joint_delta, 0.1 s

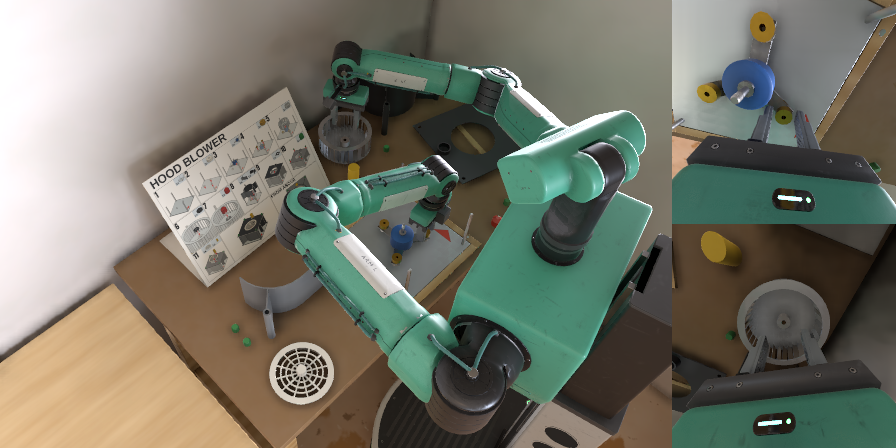R joints 64 44 -58 77 -111 98 100, 686 -373 86, 0 0 -100, 96 27 0, 48. L joints 91 -16 -110 96 89 -70 108, 343 -208 38, 0 0 -100, -7 -100 0, 33. Torso joints 616. Base. Camera 52 632 1277, 32 -48 -81, -83 -55 0

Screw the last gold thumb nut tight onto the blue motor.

R501500500500500501500500 L496503504501498495769500 B500500500
